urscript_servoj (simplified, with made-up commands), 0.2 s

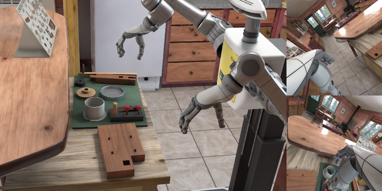R joints 111 50 -73 105 -100 100 -79, 557 -54 425, 7 4 -100, 91 -41 5, 60, tips 12 13 134, 25 90 136, 6 89 135, -11 90 131. L joints -5 89 52 122 96 -98 31, 423 526 465, 0 0 -100, -100 0 0, 104, tips 9 10 133, 25 -112 135, 6 -113 135, -11 -113 131. Torso joints 797. Base. Camera 812 1472 1163, -18 -84 -52, -98 18 5
right: servoj([1.9454, 0.8732, -1.2754, 1.8298, -1.7536, 1.7455, -1.3830])
right: rq_move(107)
right: set_thumb([0.012, 0.013, 0.134])
right: set_index([0.025, 0.090, 0.136])
right: set_middle([0.006, 0.089, 0.135])
right: set_ring([-0.011, 0.090, 0.131])
left: servoj([-0.0851, 1.5515, 0.9034, 2.1315, 1.6668, -1.7179, 0.5362])
left: rq_move(0)
left: set_thumb([0.009, 0.010, 0.133])
left: set_index([0.025, -0.112, 0.135])
left: set_middle([0.006, -0.113, 0.135])
left: set_ring([-0.011, -0.113, 0.131])
set_torso([0.797])
set_base([0.000, 0.000, 0.0000])

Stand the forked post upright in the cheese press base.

right: servoj([1.9551, 0.9433, -1.3686, 1.8930, -1.7455, 1.7493, -1.2293])
right: rq_move(112)
right: set_thumb([0.012, 0.016, 0.134])
right: set_index([0.025, 0.087, 0.136])
right: set_middle([0.006, 0.087, 0.135])
right: set_ring([-0.011, 0.087, 0.131])
left: servoj([-0.0856, 1.5508, 0.9032, 2.1332, 1.6655, -1.7179, 0.5367])
set_torso([0.798])
set_base([0.000, 0.000, 0.0001])
